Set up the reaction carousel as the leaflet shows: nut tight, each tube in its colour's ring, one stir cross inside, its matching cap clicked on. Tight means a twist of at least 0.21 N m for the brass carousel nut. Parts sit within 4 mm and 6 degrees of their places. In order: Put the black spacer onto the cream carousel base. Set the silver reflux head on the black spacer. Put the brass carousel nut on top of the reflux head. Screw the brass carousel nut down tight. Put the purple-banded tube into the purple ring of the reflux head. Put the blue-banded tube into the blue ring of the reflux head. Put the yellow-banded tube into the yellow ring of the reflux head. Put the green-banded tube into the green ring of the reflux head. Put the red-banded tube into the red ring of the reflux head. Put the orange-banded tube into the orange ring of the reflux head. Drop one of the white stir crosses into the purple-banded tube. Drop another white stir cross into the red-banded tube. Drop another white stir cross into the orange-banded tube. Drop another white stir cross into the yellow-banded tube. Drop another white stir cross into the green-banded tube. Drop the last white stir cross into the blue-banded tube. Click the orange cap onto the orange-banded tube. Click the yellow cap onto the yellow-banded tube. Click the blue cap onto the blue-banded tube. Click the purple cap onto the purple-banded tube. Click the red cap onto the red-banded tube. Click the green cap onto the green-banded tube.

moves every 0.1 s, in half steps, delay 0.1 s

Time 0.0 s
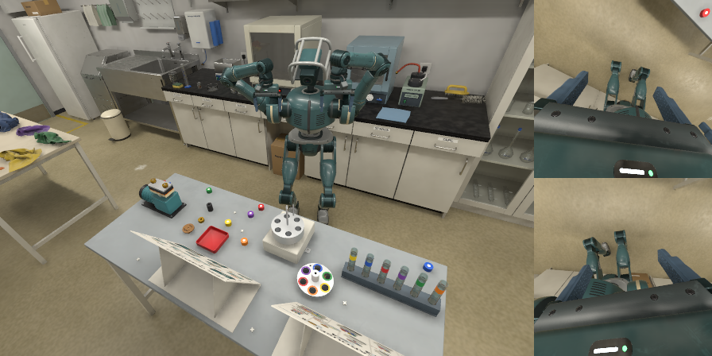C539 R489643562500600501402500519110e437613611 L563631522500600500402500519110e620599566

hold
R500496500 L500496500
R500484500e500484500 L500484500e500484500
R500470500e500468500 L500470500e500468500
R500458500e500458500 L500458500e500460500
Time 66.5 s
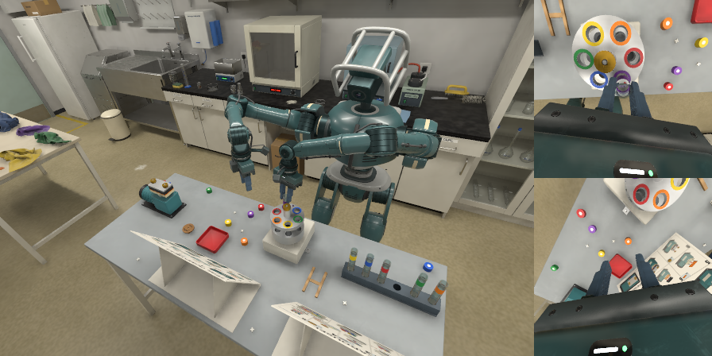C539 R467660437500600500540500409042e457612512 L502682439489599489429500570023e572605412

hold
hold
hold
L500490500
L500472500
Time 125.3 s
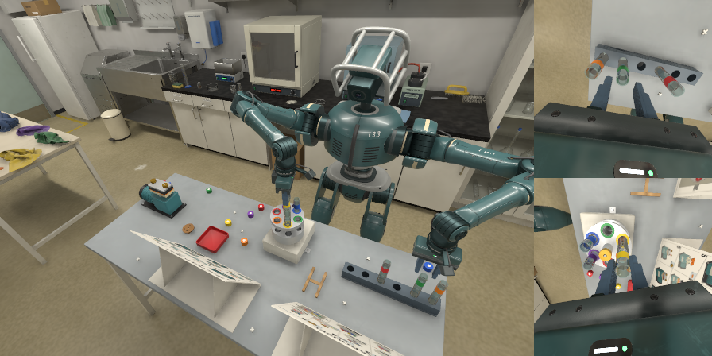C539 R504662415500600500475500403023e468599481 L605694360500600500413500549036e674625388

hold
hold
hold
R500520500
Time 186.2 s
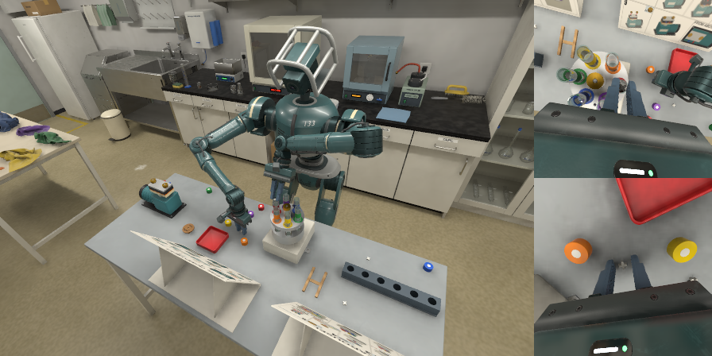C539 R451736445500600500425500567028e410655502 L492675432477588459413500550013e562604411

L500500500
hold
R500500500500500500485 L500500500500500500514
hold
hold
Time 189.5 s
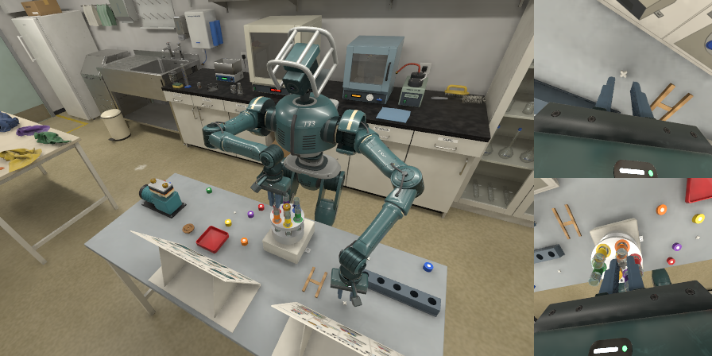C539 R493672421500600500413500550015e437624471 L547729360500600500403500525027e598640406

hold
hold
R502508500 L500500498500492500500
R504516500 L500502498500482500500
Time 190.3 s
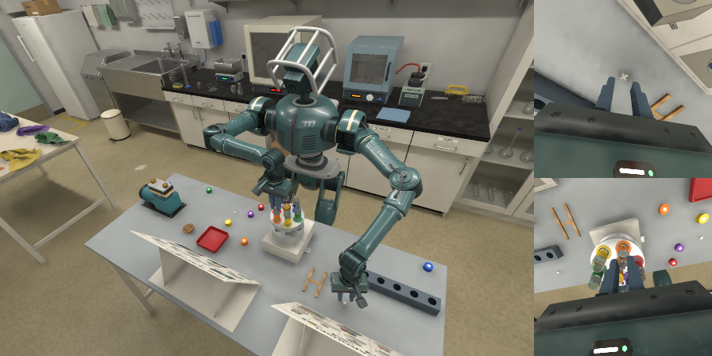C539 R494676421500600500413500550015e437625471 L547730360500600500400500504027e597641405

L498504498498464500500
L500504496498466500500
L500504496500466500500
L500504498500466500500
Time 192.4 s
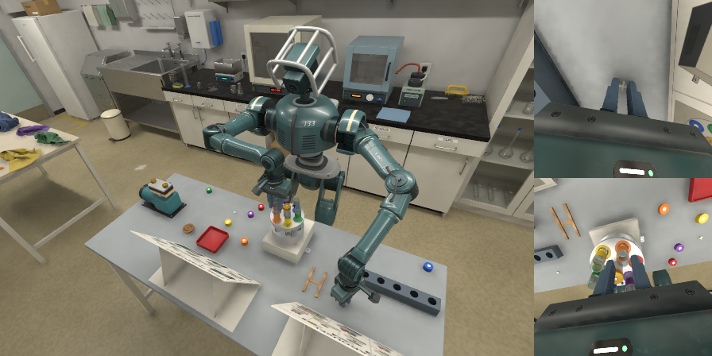C539 R493674421500600500413500550028e437625471 L547734358500600500418500443014e594643405

R446498555 L477410527502530500500
R434518566 L467410541500534500500e520452507
R432530572 L461416551500534500500e514454506
R432534572 L454424559502534500500e504462504
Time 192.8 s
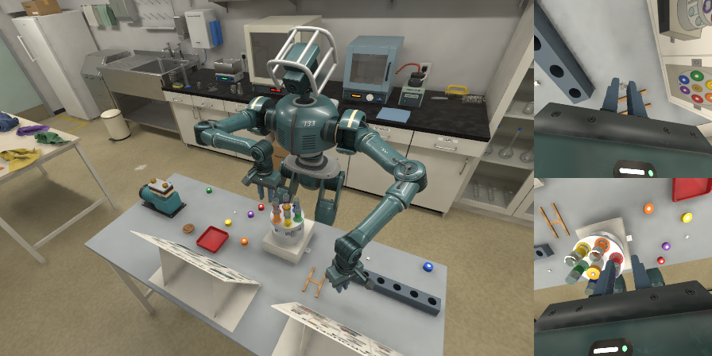C539 R483673432500600499413500550028e425624480 L542715364500600499408500462014e599634406

R432534570502500500500 L450428563502534500500e494462502
R432536570 L446434565502534500500e490466502
R432536572 L446436567502534500500
R432536572502500500500 L446438569502534500500
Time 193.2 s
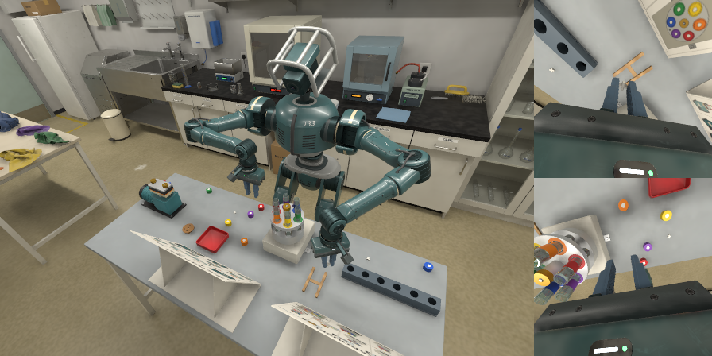C539 R468681447500600499413500550028e411629497 L532699378500600500401500487014e599625407

R432538570 L444438568500534500500
R434546566 L444440568500534500500
R438556564 L444440570502534500500
R446566559 L446438569502534500500
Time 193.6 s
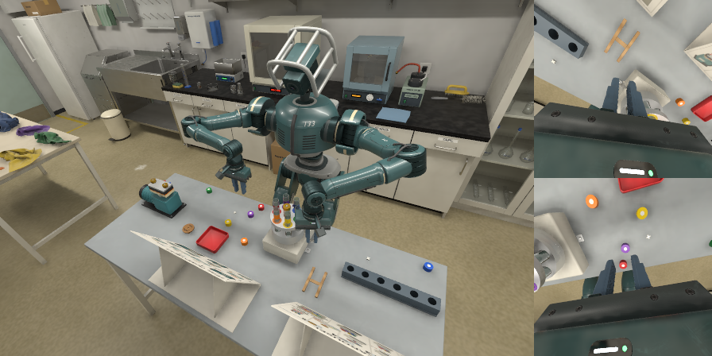C539 R453690462500600500413500550028e401635518 L520686393500600499401500513014e593619407

R453574551500498500500 L446440569500532500500e454462503
R459584541 L446446567500532500500e450462505
R467592533 L448458563502530500500e450472505
R477596521 L461484547502524500500
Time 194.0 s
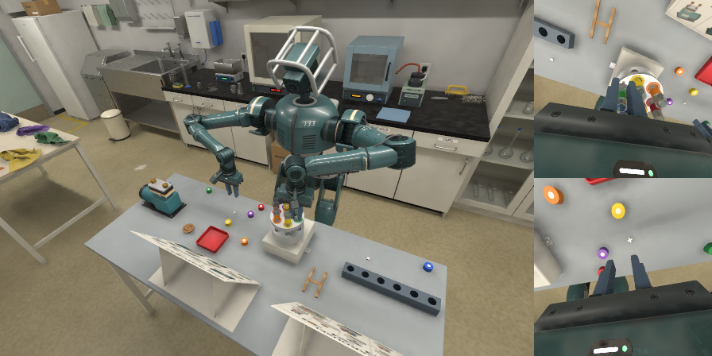C539 R442706474500600500413500549028e399641535 L508673408500600499407500538014e584611407

R488592514 L477508529500516500500
R494576508e502518494 L492512514
R498554504e502512490
R500526500
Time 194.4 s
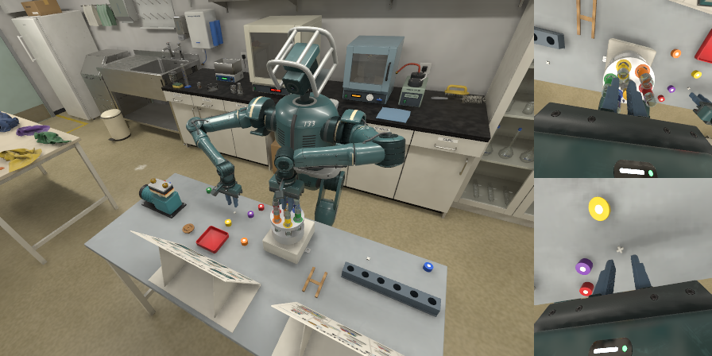C539 R439727477500600500413500549028e400648537 L503672416500600500413500549014e577610407

R500508500 L500502498
hold
hold
hold
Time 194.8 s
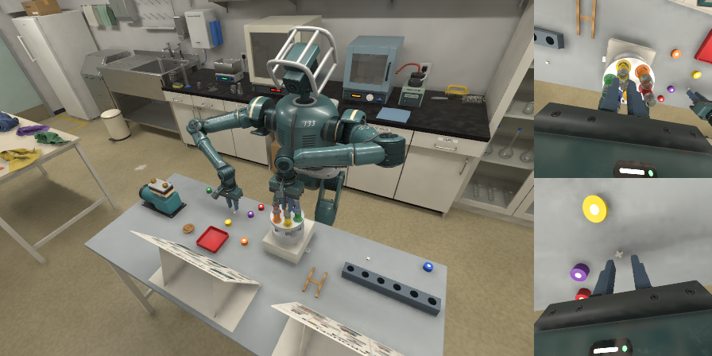C539 R439729477500600500413500549028e400648537 L503672416500600500413500549014e577610407

hold
hold
R500500498
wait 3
R500502498502492500500 L500508500
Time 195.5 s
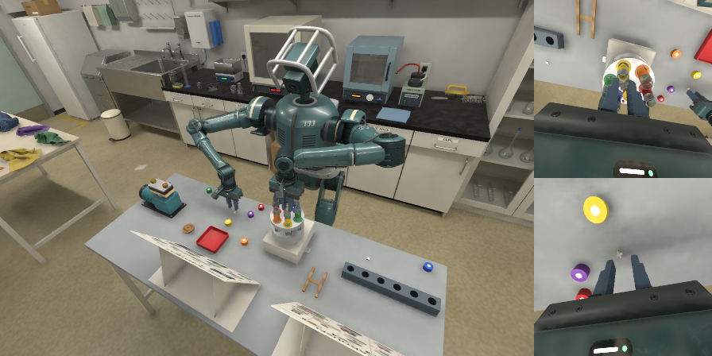C539 R439729477500600500413500549028e400648537 L503672416500600500413500549014e577610407

R502504496502484500500 L500514498
R502508494500478500500 L500518498
R500510492500474500500 L498516498
R500512494500474500500
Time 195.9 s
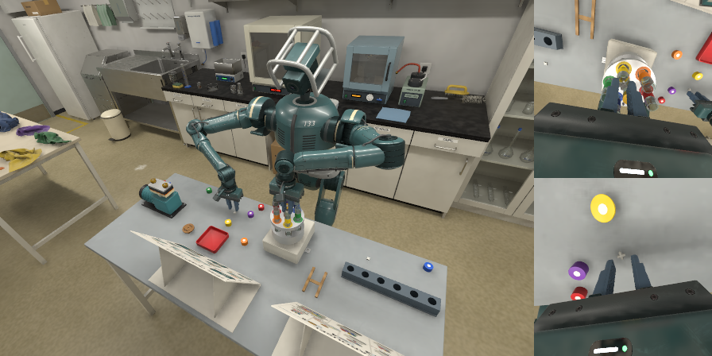C539 R439731476500600500407500537028e400649535 L503675415500600500413500549014e577611407

R500512496500478500500 L500502500
R500520496500486500500
R500528496 L500500500
R500522498
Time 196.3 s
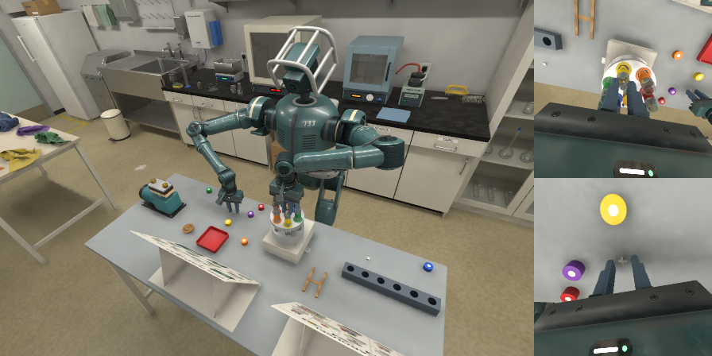C539 R439734475500600500403500524028e400650533 L502676415500600500413500549014e577612407

hold
hold
hold
R500500500500500500485 L500500500500500500513
hold
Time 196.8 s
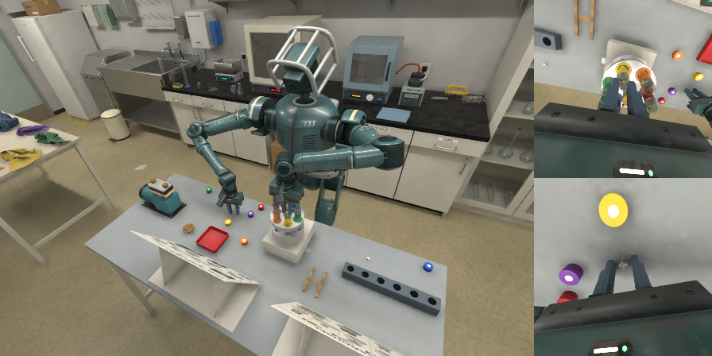C539 R439736475500600500403500524028e400651532 L502676415500600500413500549015e577612407

hold
hold
R500486500 L502488500
R500460500 L506466498
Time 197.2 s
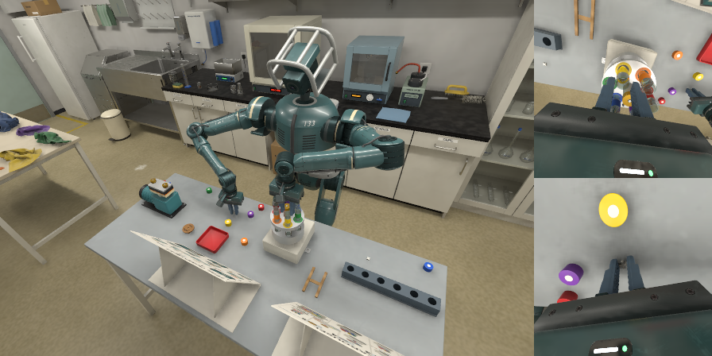C539 R439736475500600500403500524015e400651533 L502675415500600500413500549027e577612407

R500434500 L526462497500498500500
R502414500 L556478494500494500500
R506402494 L580502488500494500500
R512398490 L592522487500494500500e592516513
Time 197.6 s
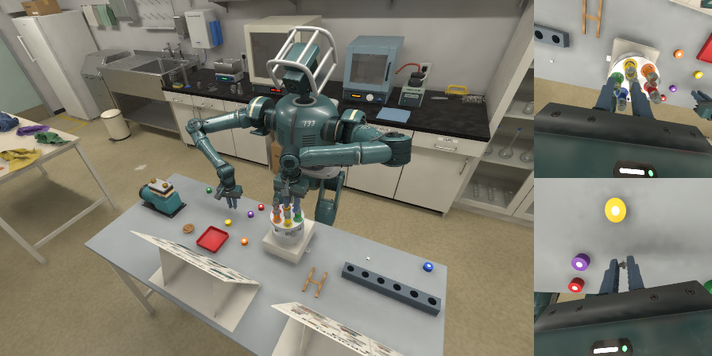C539 R439723475500600500403500524015e400646535 L509669414500600500412500547027e584610408

R522402485500502500500 L594538487502492500500
R531406477e501462462 L592544487502492500500
R543412467 L592548487500494498500
R553420461 L592550489500494498500
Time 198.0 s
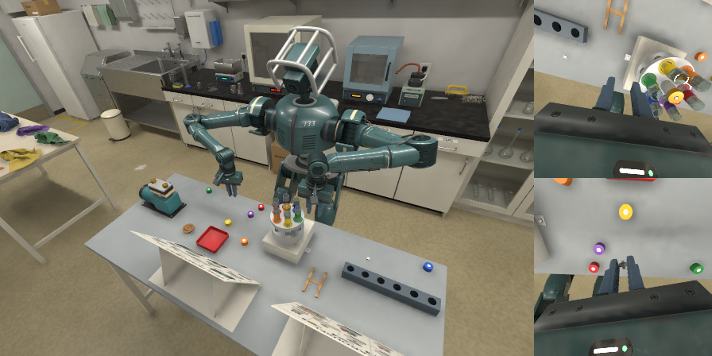C539 R445699471500600500403500525015e399636529 L531678411499600500409499542027e610619413

R561432456 L590548488500494498500
R567442450 L590548488500492500500
R574452446e533466405 L590550488500492500500
R578460442 L588554488500494498500
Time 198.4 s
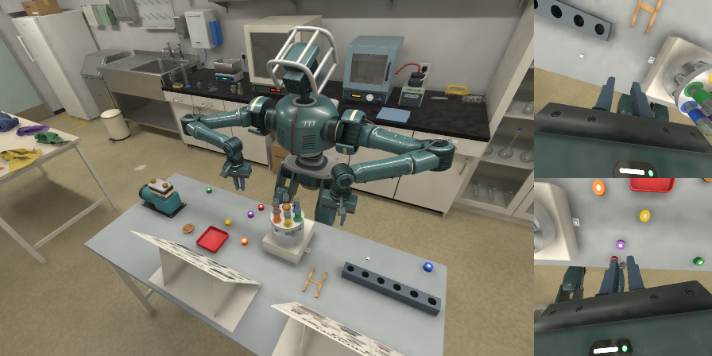C539 R457685462500600500403500525015e402632514 L549687408499600500407500538027e624626420

R578466442 L584558488500494498500
R578468442 L578566488500492500500
R580466442 L570574490500492500500
R580468442 L562580492500494498500
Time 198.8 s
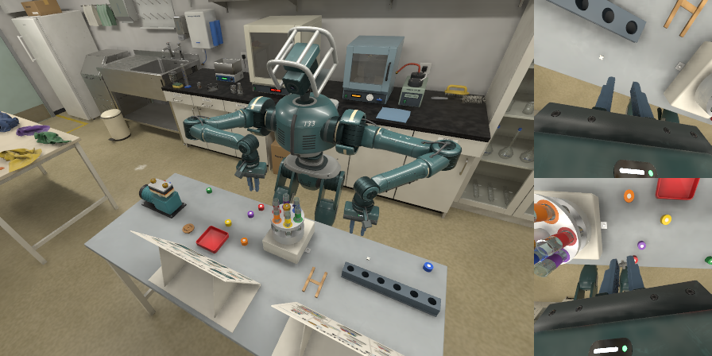C539 R474677450500600501403500525015e413626494 L568700405499600500406499533027e637636433

R580468442 L550586493500494498500
R578468442 L538592495500492500500
R580470442498500500500e580474444 L524582497
R582472440 L512562498498496500500
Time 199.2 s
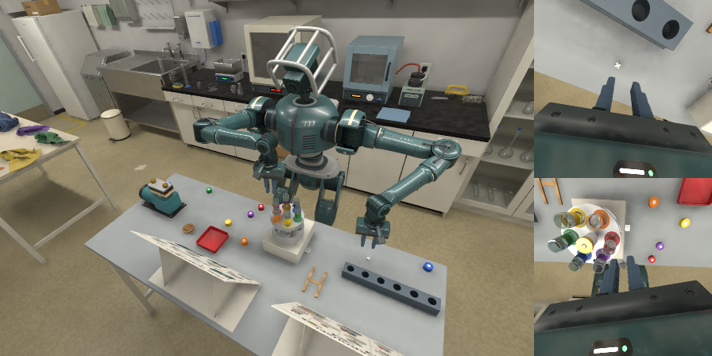C539 R492670437500600501403500525015e429621478 L579720403500600501404500528027e641639437

R580482442 L504538500498496500500
R576500444 L502516500
R559518454 L500502500
R535532473
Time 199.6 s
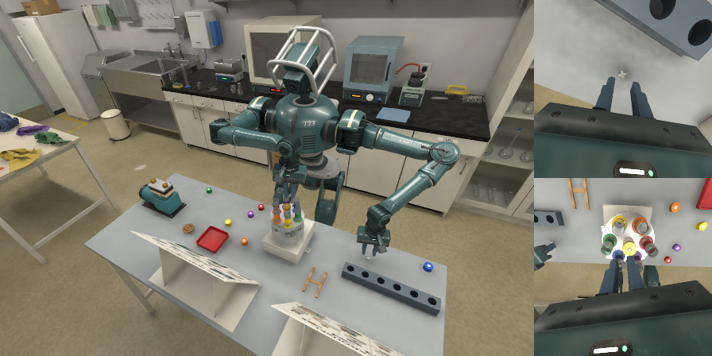C539 R511667423500600501403500525015e451619466 L581729403500600500403500525027e639639435

R514532488
L498500500
hold
R500500500
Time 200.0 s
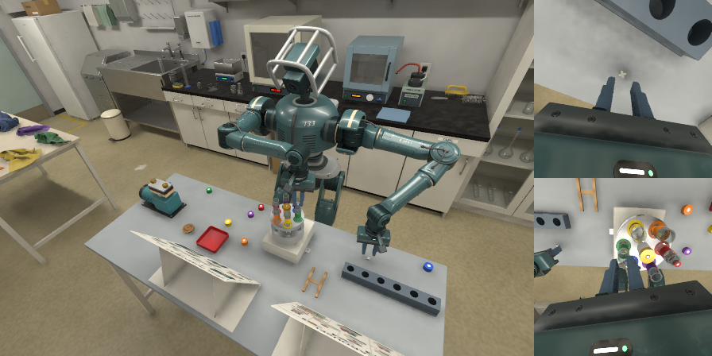C539 R514672421500600501403500525015e453621465 L580729403500600500403500525027e639639435

hold
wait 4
R500510502 L500502498500492500500
R500518502 L500504496500484500500
R498522502 L500504496500478500500
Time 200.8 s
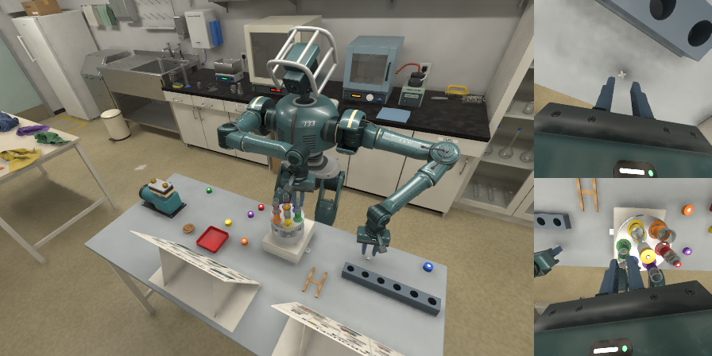C539 R514673421500600500403500525015e453622464 L581729403500600500402500521027e639639435

R498520502 L500506494500472500500
L500508494500470500500
R500502500 L500508496500470500500
L500508496500472500500
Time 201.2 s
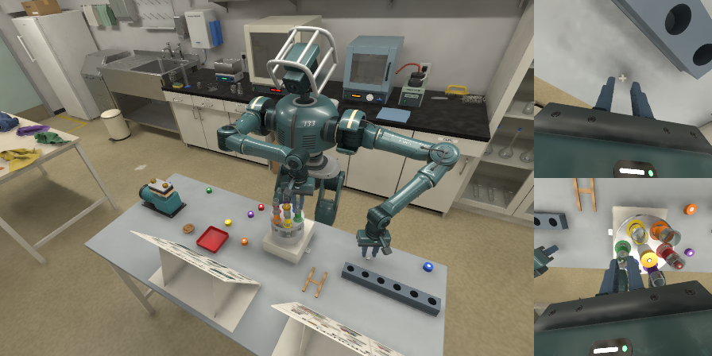C539 R514676421500600500403500525015e452624464 L580731402500600500400500504027e638639434

L502510496500476500500
L502520498500484500500
L500528498
L500520498
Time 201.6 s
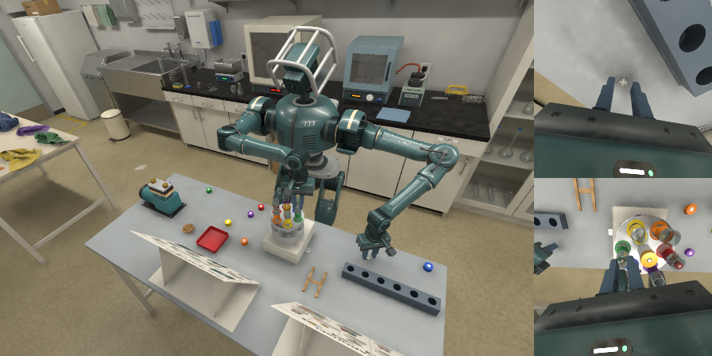C539 R514676421500600500403500525015e452624464 L581733401500600500401500486027e637640432

hold
R500500500
hold
R500500500500500500513 L500500500500500500485
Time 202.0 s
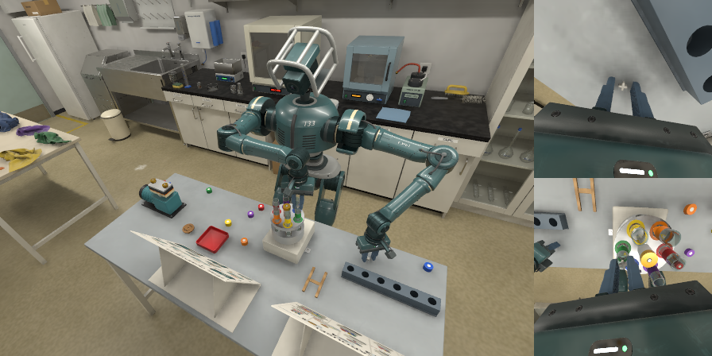C539 R514676421500600500403500525015e452624464 L581736401500600500401500485027e636640431

hold
R500500500
hold
R498496500 L500496500
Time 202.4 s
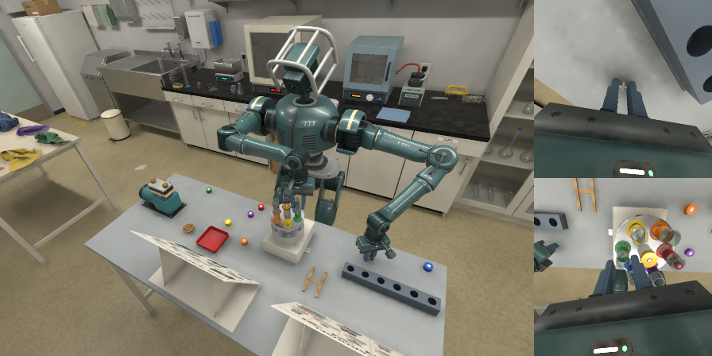C539 R514676421500600500403500525028e452624464 L581736401500600500401500485014e636640431

R492480502500502500500 L498474500500504500500
R478462503500504500500 L492446502500508500500
R446468509500506500500 L480422509500512500500
R414484516500506500500 L464410515500518500500
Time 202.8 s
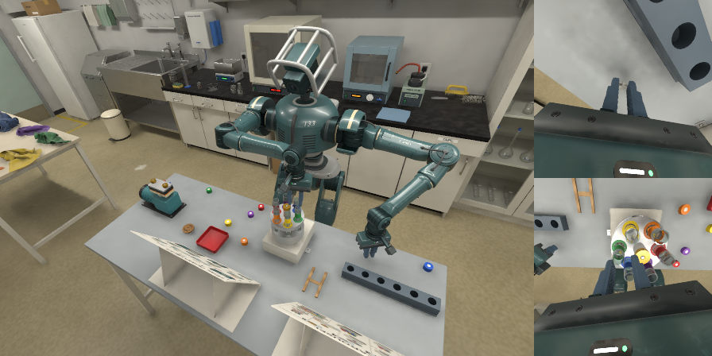C539 R510671422500600500404500527028e450621465 L580728401500600500401500490014e638639433

R397498519500508500500 L449410523500520500500
R393508519500508500500 L437416528500520500500
R393514519502508500500 L429424532502520500500
R393518519502508500500 L423428534502520500500
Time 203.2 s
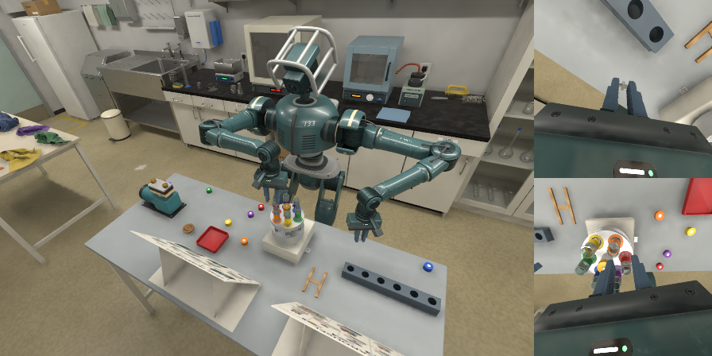C539 R488671426500600500405501532028e433622474 L568708407500600499400500505014e638638433

R397530517502508500500 L421434536500520500500
R403544517500506502500e445518552 L419438538500520500500e440466442
R416562516500506502500 L417438538502518500500
R428576512500508500500 L417438536502518500500
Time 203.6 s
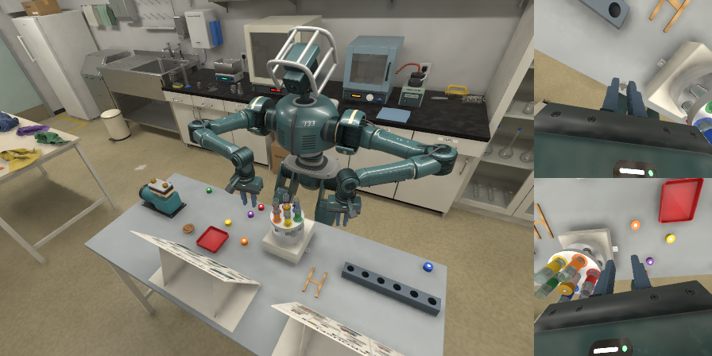C539 R466679429500600500407500537028e419626486 L551694415500600500402500520014e627632422

R446590511500508500500 L417440536500520500500
R462598507500508500500 L417440538500520500500
R478604505500508500500 L417440538500520500500e409452465
R488606502500508502500 L419440536500520500500e409450475
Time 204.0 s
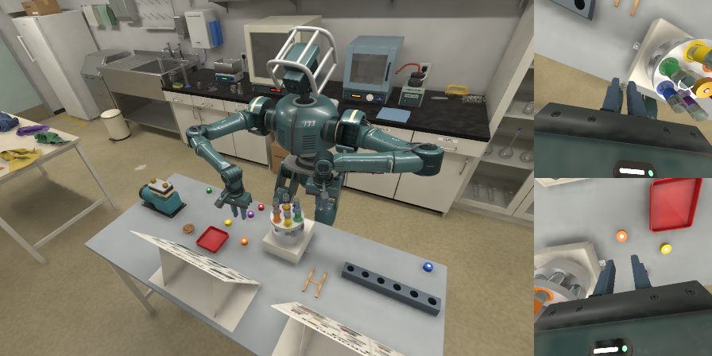C539 R455702431501600500410500544028e412638493 L530679425501600500407501536014e604621409

R496606500500508502500 L419446536500518502500e406454485
R500602500500506500500 L423458534502516502500e414462492
R500582502500506500500 L441484526502514500500e434484492
R500556502 L464508517500510500500e458500493
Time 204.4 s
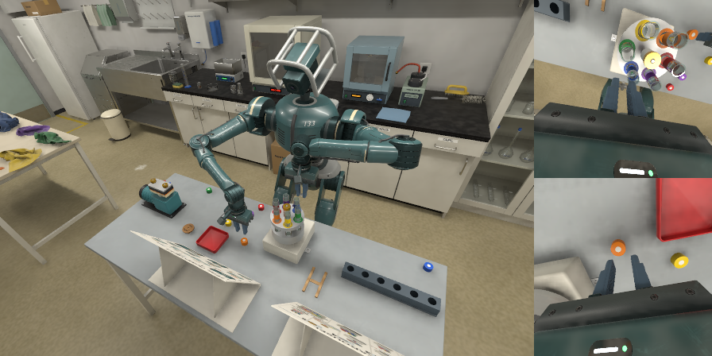C539 R454722431500600501412500548028e414646492 L515670432500600500411500547014e589613407

R500528500498502500500 L484512508
L496506502500502502500
R500500500
hold
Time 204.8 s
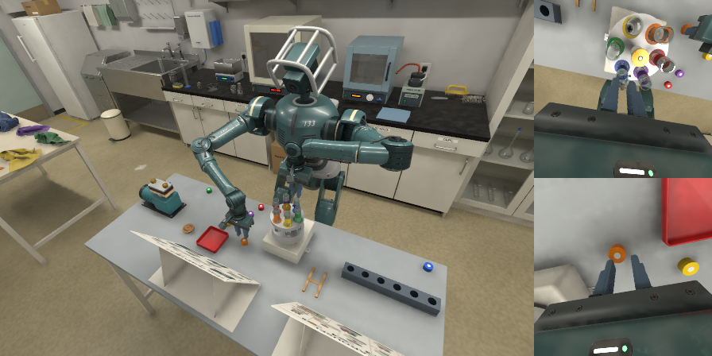C539 R454727432500600500413500549028e415650492 L512672433500600500413500550014e583613407

hold
hold
R500502500500500500513 L502508498
R502504498 L502516498
R504516490 L502518498
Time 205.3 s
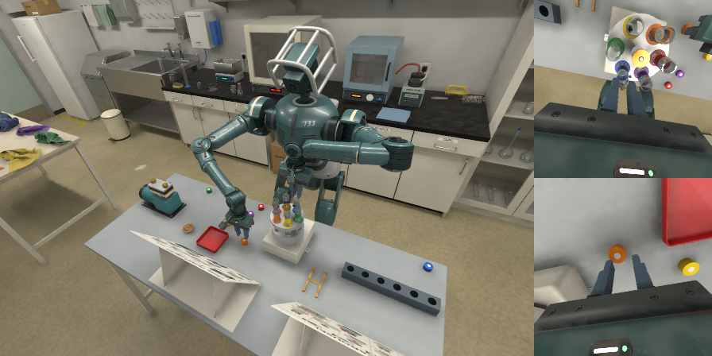C539 R454728431500600500413500549036e415650492 L512673433500600500413500550014e583614406

R506528484 L500518498
R504534488
R502532494
R500520500
